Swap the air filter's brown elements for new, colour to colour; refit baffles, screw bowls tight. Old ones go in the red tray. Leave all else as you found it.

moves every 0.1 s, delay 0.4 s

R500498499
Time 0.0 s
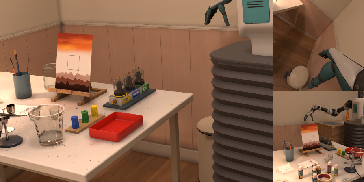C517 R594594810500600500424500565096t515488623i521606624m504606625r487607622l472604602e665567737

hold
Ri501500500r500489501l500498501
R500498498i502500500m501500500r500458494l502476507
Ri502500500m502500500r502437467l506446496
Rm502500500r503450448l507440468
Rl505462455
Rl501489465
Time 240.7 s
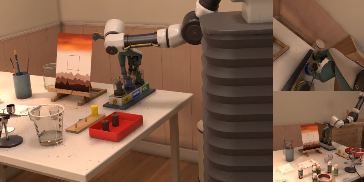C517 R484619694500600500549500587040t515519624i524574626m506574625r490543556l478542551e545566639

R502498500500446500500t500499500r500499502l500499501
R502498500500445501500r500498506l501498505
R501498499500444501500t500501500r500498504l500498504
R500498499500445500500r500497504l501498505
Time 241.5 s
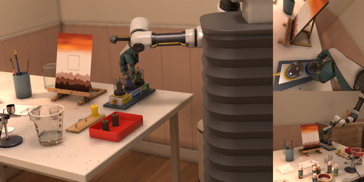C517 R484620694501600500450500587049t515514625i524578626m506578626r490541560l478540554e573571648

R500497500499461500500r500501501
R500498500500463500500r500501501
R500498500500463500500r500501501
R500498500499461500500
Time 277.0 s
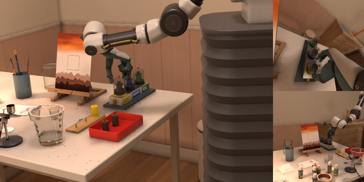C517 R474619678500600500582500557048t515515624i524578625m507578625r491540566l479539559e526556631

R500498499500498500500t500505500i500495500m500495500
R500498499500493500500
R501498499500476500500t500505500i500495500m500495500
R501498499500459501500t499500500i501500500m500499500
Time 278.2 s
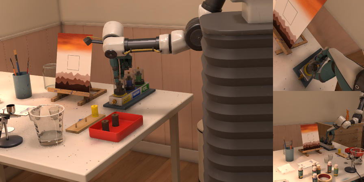C517 R474618678500600500507500600040t516519624i524574625m507574625r491540564l479539557e549571628

R501498500500449500500r500501497l500500498
R501498500500449501500
R501498500500451501500r500501498l500501498
R501498500499454500500
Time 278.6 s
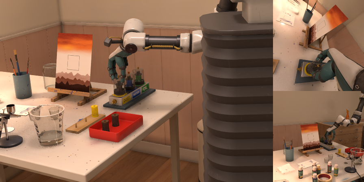C517 R474618678500600500436500577040t517519625i524574625m506574625r490540561l479540555e567574637

R501498500499455500500r500501498l500501499
R501498500499455500500
R500498500499455500500
R500498500499454500500
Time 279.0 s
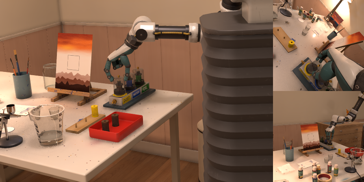C517 R474618678500600501401500514040t517519624i524574625m506574625r490541558l479540552e575568653

R500498500500453500500
R500498501500451499500
R500497500500453499500
R500495500499464499500
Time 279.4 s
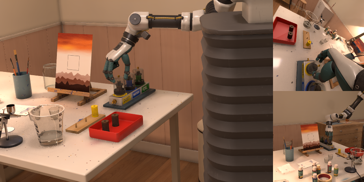C517 R474618678500600501418500443040t516519624i524574625m506574625r490542556l478541551e564560664

R501494499499477499500
R501495499500490499500
R502496499500497500500
hold
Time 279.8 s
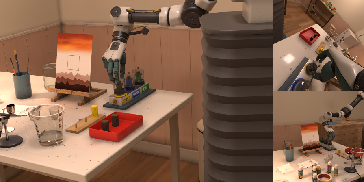C517 R474618678499600501472500404040t515519624i524574625m506574625r490542556l478541551e541553661

hold
hold
hold
R501497497
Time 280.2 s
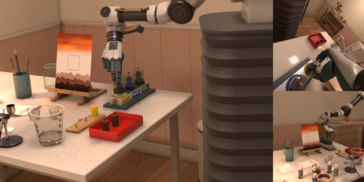C517 R474617678500600500486500401040t515519624i524574625m506574625r490542556l478541551e538551660

hold
hold
hold
R501488500501507500500t502520496i498489498m500489497r499501499l500501500
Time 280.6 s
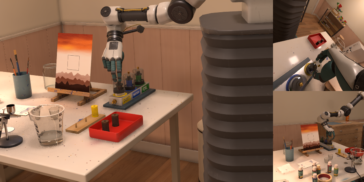C517 R474617679500600500486500401040t515519624i524574625m506574625r490542556l478541551e538551660

R501477500501515500500
R502471499500518500500
R502471498499518500500
R502475496499518500500
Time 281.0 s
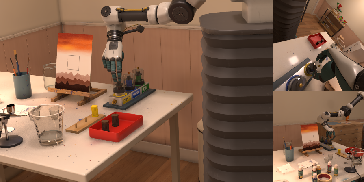C517 R474617678500600500485500401040t515519624i524574625m506574625r490542556l478541551e538551660

R502480492500518500500
R504489479500517500500
R506499466500517500500
R508510458499517500500
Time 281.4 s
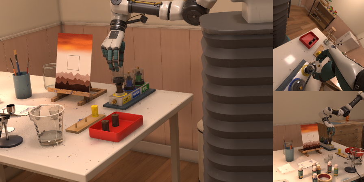C517 R474604678500600500456500410040t515519624i523573625m506574625r490543556l478542551e554554667

R509518455499518501500
R508527458500518501500t503521495
R507533463500518500500
R505538472500518500500
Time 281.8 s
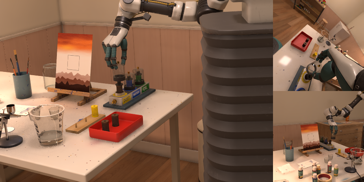C517 R476604666500600500435500424040t515519624i523573625m506574625r490543556l478542551e566559665

R503538482500517500500
R502532491500517500500
R501524497501518500500
R500516500501518500500
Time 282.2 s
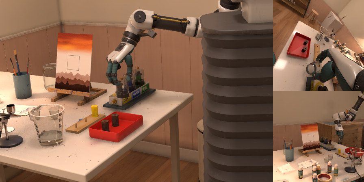C517 R478618650500600500417500444040t516519624i523573625m506574625r490543556l478542551e574571648

R500510499500516500500
R500505499500510500500
hold
hold
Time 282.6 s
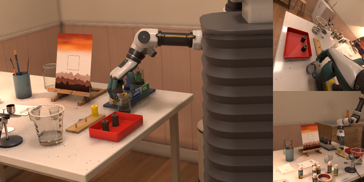C517 R479629648500600500406500465040t516519624i523573625m506574625r490543556l478542551e577574639

hold
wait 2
R499499500
hold
hold
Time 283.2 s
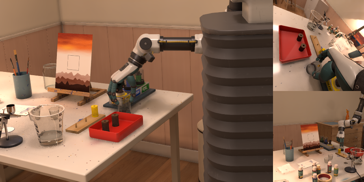C517 R479631648500600499403500476040t516519624i523573625m506574625r490543556l478542551e578575635

Rt500521495
hold
Rt500516497i499492498m500492498
R500498499501501500500t501505499i500497499m500497499
R500498499501502500500t501499500i500501500m500501500
R500498499500501500500t501497500i500503500m500503500
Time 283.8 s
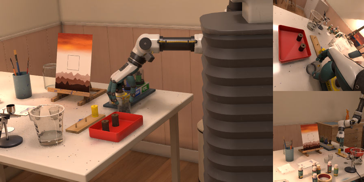C517 R478631648500600500403500476040t516519624i523573625m506574625r490543556l478542551e577575635

R500497499500499500500t500496500i500505500m500505500
R500489499
R500480499500499500500m500502500r500499502l500499501
R501475500r501497503l500500503
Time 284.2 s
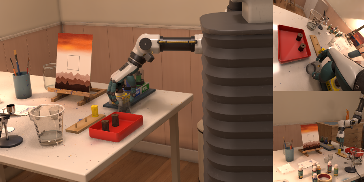C517 R478631648500600500403500477042t516517624i524574625m506575625r490543556l478542551e578575634

R500473500500502500500r500498506l500499504
R500475502500508500500t499500500r500499504l501497504
R499479505500514500500l501498505
R498481511500517500500r500500502
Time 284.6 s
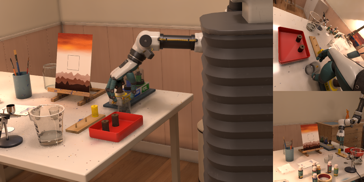C517 R478626648500600500403500476051t516514624i524579625m506579625r490542557l478541552e578575637

R496482517500517500500t500501500r500500502
R495485524500517500500r500500502l501500502
R495489528500517500500r500500502
R495491530500518500500r500500502
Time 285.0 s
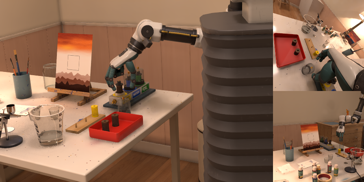C517 R478616650500600500400500490051t515514624i524579625m506579625r490540562l478539557e579575637

R494493530500517500500r500500502
R494494530501517500500
R495496529501518499500
R496497524500518500500
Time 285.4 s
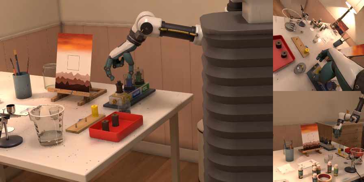C517 R477611660499600500401500513050t515514624i524579625m506579625r490540564l479539560e578573641

R496498518500516500500
R498499509501510500500
hold
hold
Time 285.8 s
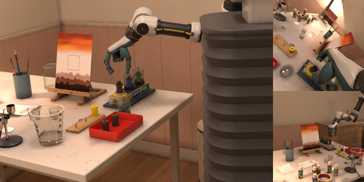C517 R475609673500600500408500538050t515514624i524579625m506579625r490540566l479539560e575571647

hold
hold
hold
hold
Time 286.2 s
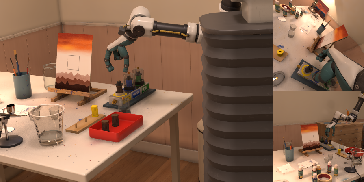C517 R474609678500600500415500552050t515514624i524579625m506579625r490540566l479539560e573571647

hold
R501507498t500512500i500488500m500488500
R501516498
R501520498t500511500i500489500m500488500
R500519499t500503499i500499499m500498499l500500499
R500516499t501509498i499496499m500496498r500500498l500500498
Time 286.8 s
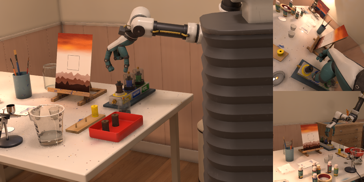C517 R474609678500600500415500552049t515515624i524579625m506579625r490540566l479539560e573571646

R500512499t500501500i500499500m500498500r501500500l500500499
R500506499t501507498i499495499m500495499r500500499l500500499
Rt501512497i499493499m499493498r500500497l500500498
Rt500500501i500501500m499500500r499500501l500500501
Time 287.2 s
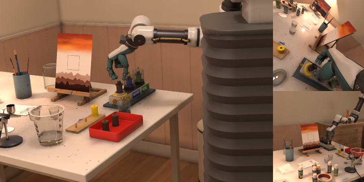C517 R475619678500600500415500552024t515528624i524567625m506566624r490540566l479539559e573572643

Rt500504500i500499500m500499500r500501500l500501500
Rt499492502i501504501m501505502r500500502l500500502
Rt499494501r500500501
R500499500t499501501i501498501m500497501
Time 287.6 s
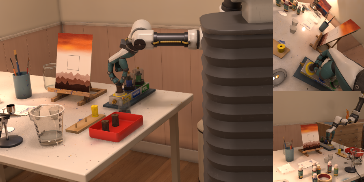C517 R475621678500600500415500552010t516536622i523561624m506560623r490540563l479539557e573573642

R500500500t500504500m500496500
R499500500t500505500i500496500m500495500
Rt500504500i500495500m500495500
Rt500503499i499498499m500499499
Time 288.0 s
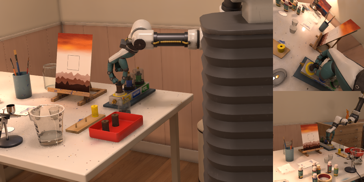C517 R475621678500600500415500552020t515530624i524565625m507565625r490540566l478539559e573573642

Rt501512496i499495498m499496498r500500498l501500498
Rt502520492i498491497m499493496r500500497
Rt503522491i498491497m499491496l501501497
Rt503522491i498490496m500491496r500500497
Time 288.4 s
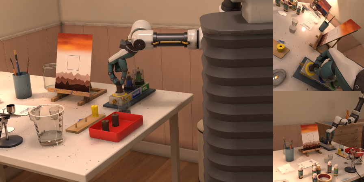C517 R474621678500600500415500552010t515534625i524559626m506558625r490540566l478539560e572573643

Rt502521492r500500497l501500498
Rm500493497l500500498
Rr500500497l500500498
hold
Rr500501497l500501498
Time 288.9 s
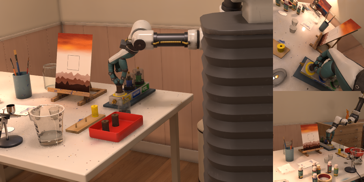C517 R475621678500600500415500552005t515537623i523558625m505556624r490540563l479540557e573573642

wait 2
Rr500501498l500501498
R499497500
R499494500
R499489500500500500500i498489496r499502499
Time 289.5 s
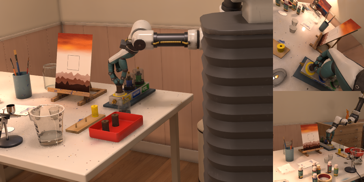C517 R475621678500600500415500552005t515537624i523558625m506556624r490541558l479541553e573573642

R499482499
R499477499
R499475499
R504477497
R512489494
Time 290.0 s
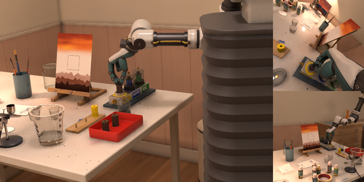C517 R475620678500600500415500552005t515538623i523558625m506556624r490542556l478542551e573572643

R521503489
R531516484
R535527481t501519492i498487495
R535534482
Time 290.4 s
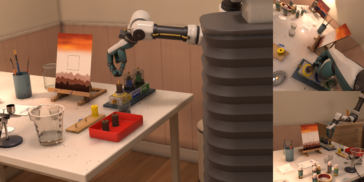C517 R475611678500600500415500552004t515538623i524559625m506556624r490543556l478542551e574572646

R530539484
R523543487
R514540491
R506531496
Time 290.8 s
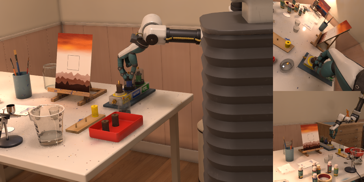C517 R486617672500600500415500552004t515538623i524559625m506556624r490543556l478542551e586573642

R502522499
R500515500
R499508499t503518493
hold
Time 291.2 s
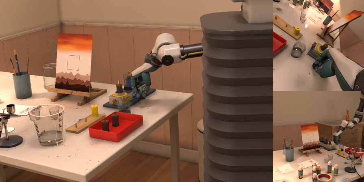C517 R497636666500600500415500552004t514538623i524558625m506556624r490543556l478542551e594574633

hold
hold
hold
Rt504519492i497487494
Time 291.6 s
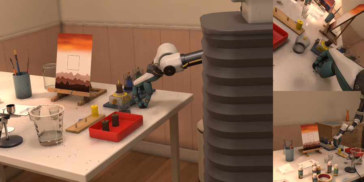C517 R497642666500600500415500552004t514538623i524558625m506556624r490543556l478542551e593575632

R499499500
hold
hold
hold
Rt502510497i498494498m500497499
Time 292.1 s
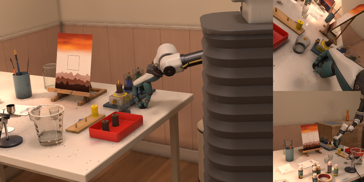C517 R497642666500600500415500552004t514538623i524557624m506556624r490543556l478542551e592575632

R499499499500501500500t499500500i500499500m500499500
Rt500498500i500502500m500502500
R500497499500499500500t500496500i500504500m500504500
R500488499t500490500i500511500m500512500r500499502l500499501
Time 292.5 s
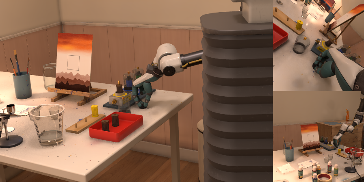C517 R497642666500600500415500552004t515538623i525557624m506556624r490543556l478542551e592575632

R499477500t501489500i500512500m500512500r501496503l501497503
R494465502i499506501m501508501r500499505l501498505
R489457505r500499504
R481455509r500500506l500500502
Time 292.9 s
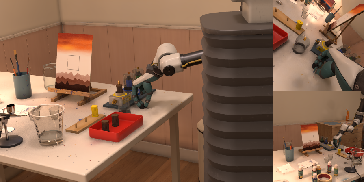C517 R497642666500600500414500552011t514534624i525561625m506559624r490543556l478542551e592575632

R474458512t500500501l500500502
R467462515r500500504
R465467516l501500502
R466475516
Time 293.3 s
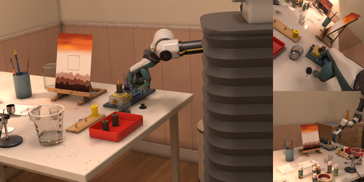C517 R494627668500600500414500552030t515524624i524569626m506569625r490541561l479539556e593574636

R471484513l500500502
R483491507
R495496502l500500501
hold
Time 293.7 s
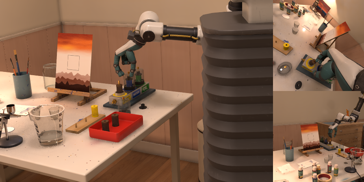C517 R478611676500600500414500552030t515524625i524569626m506569625r490540566l479539558e577572646

hold
hold
hold
R500499498
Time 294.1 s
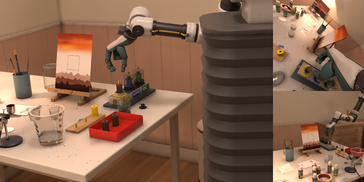C517 R474609679500600500414500552030t515525625i524569626m506569625r490541566l478539559e572571647

R501499498
hold
hold
hold
R500508499
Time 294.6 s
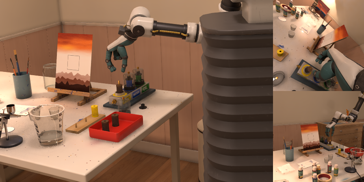C517 R474609678500600500414500552030t515525625i524569626m506569625r490541566l478539559e573571647

R500517499
R500522498
R500521499
R500522499
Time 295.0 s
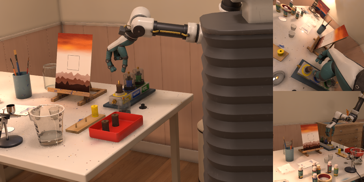C517 R474610678500600500414500552030t515525625i524569626m506569625r490541566l478539559e573571646

R500521499
R500517499
R500513499
R500507499
